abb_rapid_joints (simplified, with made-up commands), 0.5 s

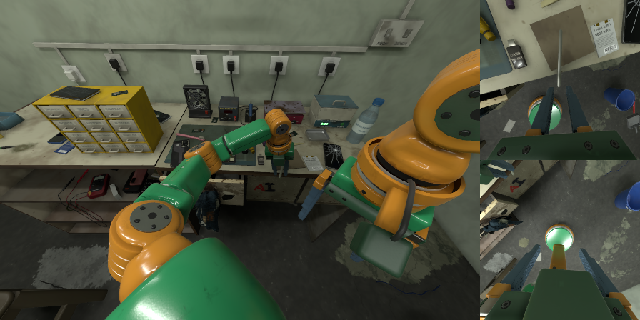R joints 126 5 -86 89 -55 97 -93, 278 20 219, 0 0 -100, 0 -100 0, 80. L joints 60 40 -45 84 61 -96 -116, 463 210 44, 23 -9 -97, 54 -82 20, 24. Torso joints 764. Camera 110 58 493, 48 48 -73, 71 -70 0
T_ROB_R: MoveAbsJ [125.6,4.9,-86.0,88.7,-54.6,97.0,-92.7], v10, fine, tool0;
T_ROB_R: g_MoveTo 80.0;
T_ROB_L: MoveAbsJ [59.7,39.7,-44.7,84.5,60.7,-96.2,-115.9], v10, fine, tool0;
T_ROB_L: g_MoveTo 24.2;
Set_torso [764.3];

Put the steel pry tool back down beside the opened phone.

T_ROB_R: MoveAbsJ [125.6,4.8,-85.9,88.7,-54.4,96.9,-92.6], v10, fine, tool0;
T_ROB_L: MoveAbsJ [72.9,23.7,-53.5,48.1,58.8,-99.5,-139.3], v300, fine, tool0;
